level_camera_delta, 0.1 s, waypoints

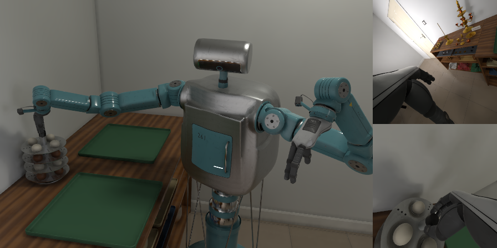R -626 615 1359, 0 100 0, -47 0 88, 30, tips 15 24 124, 22 68 125, 4 69 125. L 307 439 778, 0 100 0, 65 0 76, 96, tips 15 12 123, 21 -106 124, 4 -106 125. Base. Camera 841, 1 38 92, 100 -2 0

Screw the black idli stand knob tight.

R500500501500410500502t501500500i500501500m500502500 L500500500 B500500500
